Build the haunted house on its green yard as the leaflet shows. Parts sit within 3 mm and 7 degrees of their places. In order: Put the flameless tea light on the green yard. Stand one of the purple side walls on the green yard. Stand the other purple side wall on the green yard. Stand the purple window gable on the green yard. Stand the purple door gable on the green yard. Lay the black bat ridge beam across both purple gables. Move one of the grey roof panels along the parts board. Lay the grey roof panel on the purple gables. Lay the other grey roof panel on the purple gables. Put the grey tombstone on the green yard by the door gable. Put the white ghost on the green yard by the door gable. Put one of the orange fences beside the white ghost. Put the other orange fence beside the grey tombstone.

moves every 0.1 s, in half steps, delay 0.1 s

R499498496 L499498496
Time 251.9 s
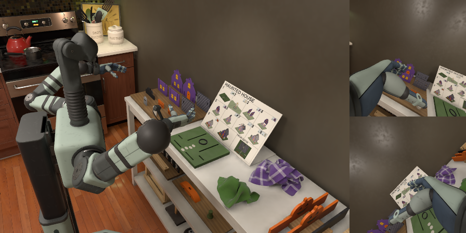C533 R517646501508493599599512493081t513490603i518589604m503590605r489590602e495607399 L436650597590534473469507405080t513510603i518411604m503411605r489410602e342665542

B500502502
B501507506
R498500499 B502515513
B502524520
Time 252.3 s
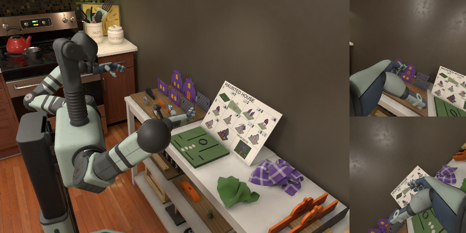C533 R516646503507493600599513494081t513490603i518589604m503590605r489590602e495607401 L435649598590534475470507405080t513510603i518411604m503411605r489410602e341665542

B503531526
B503538532
B504544537
B504549541
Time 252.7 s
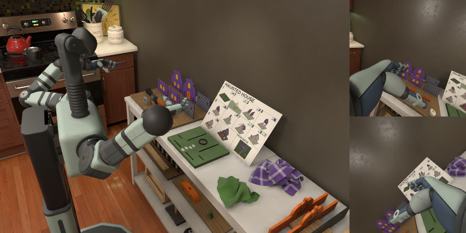C533 R509646526499493600599513502081t513490603i518589604m503590605r489590602e496607420 L420650614592534482479507403080t513510603i518411604m503411605r489410602e332665549

B504554546
B504557549
B504560551
B504563553
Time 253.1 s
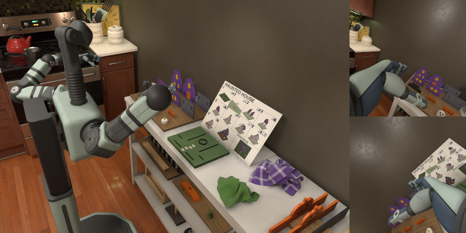C533 R493646561485493599598513516081t513490603i518589604m503590605r489590602e495607453 L393650636594534495492507401080t513510603i518411604m503411605r489410602e315665560

B504564554
B505564555
B505563553
B504561552
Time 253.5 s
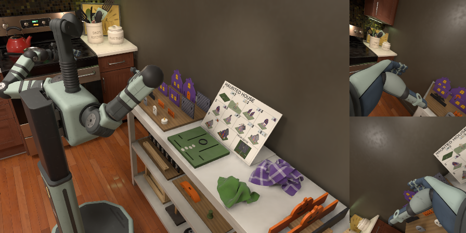C533 R468646600469493595594513531081t513490603i518589604m503590605r489590602e487606492 L357650658593534510508507401080t513510603i518411604m503411605r489410602e293665569

B504558549
B504555547
B504550542
B503544537
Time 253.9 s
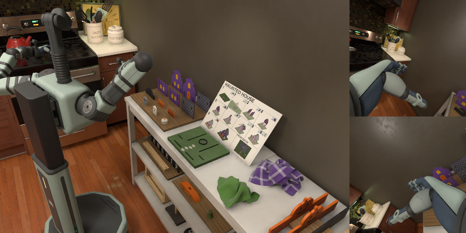C533 R440646630456494590589512544081t513490603i518589604m503590605r489590602e475607527 L322650672591534523522507403080t513510603i518411604m503411605r489410602e272665575

B503538532
B503531527
B503524521
B502517515
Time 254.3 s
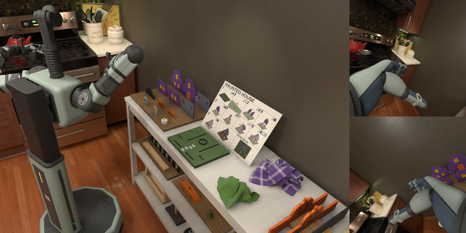C533 R421646647448493585584512552081t513490603i518589604m503590605r489590602e464607549 L300650677589534531531507405080t513510603i518411604m503411605r489410602e257665577

B501509508
hold
hold
hold
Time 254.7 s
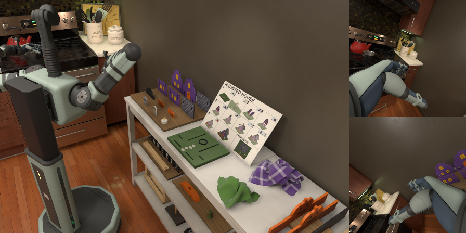C533 R417646651447493584583513554081t513490603i518589604m503590605r489590602e461607556 L295650679588534533533507406080t513510603i518411604m503411605r489410602e253665577

hold
hold
R511504501496502499500t500502501i500498501m500498500r500498500 L508512500501504502500t500499501i500502501m500502500r500502500e499516511
R530510502489504499500t500505501i500495501m500495500r500495500 L523524500500512506500t500495501i500505501m500505500r500505500e497530526
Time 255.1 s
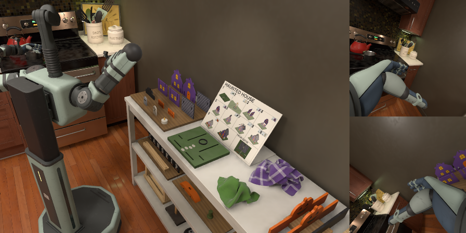C533 R417646651447494584583513554081t513490603i518589604m503590605r489590602e460607556 L295650679588534533533507406080t513510603i518411604m503411605r489410602e253665577

R556518505478508496500t500508501i500492501m500492500r500492500 L542546500499520511500t500492501i500508501m500508500r500509500e496544545
R576526509469512494500t500510500i500490500m500490500r500490500 L557566504500528515500t500490501i500510500m500510500r500510500e497542555
R589532512465514493500t500506500i500495500m500490500r500490500 L569580509501534518500t500489500i500510500m500511500r500511500e497528549
R593536506460516493500t500505500i500496500m500495500r500495500 L576588509500538521500t500489500i500510500m500512500r500511500
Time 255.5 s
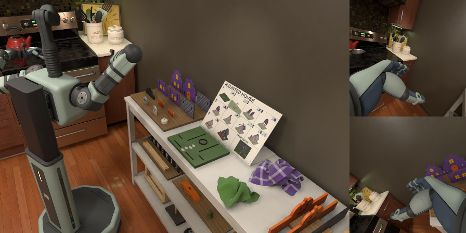C533 R430651653452510587587519545068t513499604i518579605m503580605r490580602e461606551 L305662679589541518516509402068t513501605i518421605m503420605r490420602e252673585

R590540489458516491500t500502500i500499500m500499500r500496500 L579592508500540521500t500489500i500511500m500512500r500511500
R585544469458518491500t500509500i500494500m500499500 L581592506500540521500t500489500i500511500m500512500r500511500
R575548449460518491500t500502500i500499500r500499500 L579594506500540521500t500494500i500502500m500501500r500505500
R569550436460516491500t500503500i500499500 L581594506500540521500t501483497i500507499m500503499r500505500
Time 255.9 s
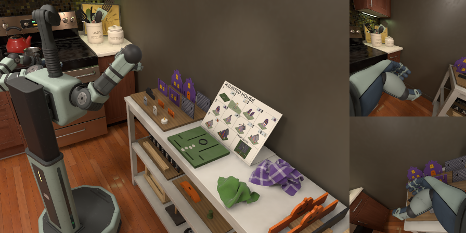C533 R448662650464539585593524528059t513505604i518575605m503577605r490575602e461605546 L321682681583555492485509401042t513488605i518434605m503434605r490433602e251673597

R566550433459516493500t500498500m500498500 L579590506500538521500t499500500i500502500m500502500r500501500
R566552433459516493500i500499500 L579590506500538521500t500499500i500504500m500505500r500503500
R566552433458516491500 L576586505499536519500t500494500i500505500m500503500
R567552435460516491500 L568576505501532516500t502480495i500511498m500505499
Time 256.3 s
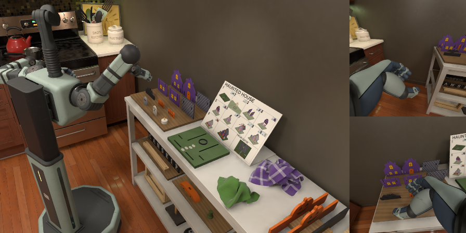C533 R463674635476565572597524510058t513504604i518575605m503575605r490575602e460603541 L338702682569566469456504410034t513484604i518437605m503436605r490436602e252668617

R567552435460516491500 L549554503501524512500t500501500i500499500m500501500
R564554434458516491500 L531534499500514508500
R560558433458516491500e502506535 L514514498501506504500i500494501
R555564432458516491500
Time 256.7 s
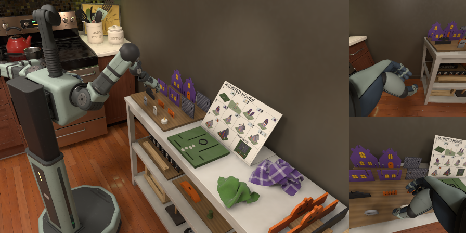C533 R478686622489585551598518492058t513504604i518574605m503575605r490575602e459602543 L347713683558571459443500418029t513480604i518438605m503438605r490437602e258664632

R552568435460516493500 L501498498m500499500
R550570436459516493500
R549570438460516493500
R547570441462516490500
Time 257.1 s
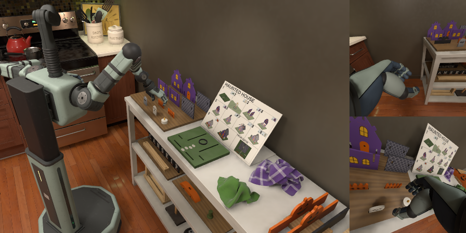C533 R489701607498597524597508477058t513504604i518574605m503575605r490575602e460605553 L347713683558571460443500418033t513484604i518438605m503437605r490437602e258664633

R538564450469512492500
R527554463478508496500
R516538477487506498500
R507524488
